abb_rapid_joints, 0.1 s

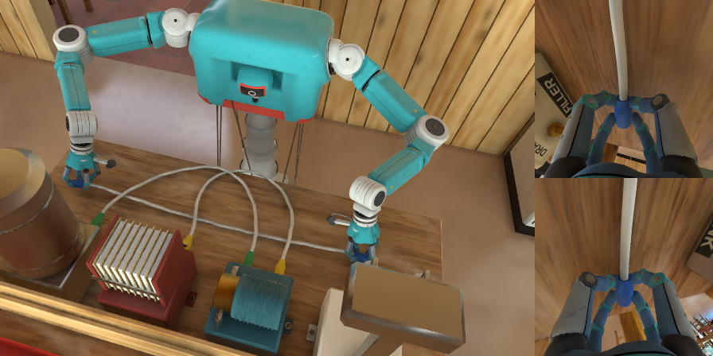R joints 61 74 -67 99 68 -71 84, 524 -422 46, 30 -15 -94, 71 -63 33, 24, tips 0 -15 121, 18 0 122, 0 22 123, -20 0 122. L joints 45 66 -42 97 58 -84 75, 526 431 44, 29 17 -94, -72 -61 -33, 24, tips 0 16 121, 18 0 121, 0 -22 123, -20 0 122. Torso joints 441. Base. Camera 1088 268 1011, -61 -13 -78, -26 96 5
T_ROB_R: MoveAbsJ [60.9,73.9,-66.8,98.8,68.2,-71.1,83.7], vmax, fine, tool0;
T_ROB_R: g_MoveTo 23.9;
T_ROB_R: Set_thumb [0.0,-15.1,120.7];
T_ROB_R: Set_index [17.7,0.0,121.6];
T_ROB_R: Set_middle [0.0,22.2,122.5];
T_ROB_R: Set_ring [-20.3,0.0,122.1];
T_ROB_L: MoveAbsJ [44.9,65.7,-41.5,96.5,58.4,-84.2,74.6], vmax, fine, tool0;
T_ROB_L: g_MoveTo 24.2;
T_ROB_L: Set_thumb [0.0,15.6,120.7];
T_ROB_L: Set_index [18.0,0.0,121.1];
T_ROB_L: Set_middle [0.0,-22.0,122.6];
T_ROB_L: Set_ring [-20.3,0.0,122.0];
Set_torso [440.7];
Set_base [0.0,0.0,0.0];

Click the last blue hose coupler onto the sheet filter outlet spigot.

T_ROB_R: MoveAbsJ [59.8,80.0,-65.6,109.1,69.8,-70.4,80.4], vmax, fine, tool0;
T_ROB_R: g_MoveTo 8.9;
T_ROB_R: Set_thumb [0.0,18.1,89.5];
T_ROB_R: Set_index [-28.2,0.0,69.3];
T_ROB_R: Set_middle [0.0,-26.3,68.7];
T_ROB_R: Set_ring [26.4,0.0,69.3];
T_ROB_L: MoveAbsJ [44.1,70.2,-41.0,102.4,61.9,-84.7,69.0], vmax, fine, tool0;
T_ROB_L: g_MoveTo 9.4;
T_ROB_L: Set_thumb [0.0,-18.1,88.8];
T_ROB_L: Set_index [-26.7,0.0,71.6];
T_ROB_L: Set_middle [0.0,26.0,68.8];
T_ROB_L: Set_ring [26.5,0.0,68.6];
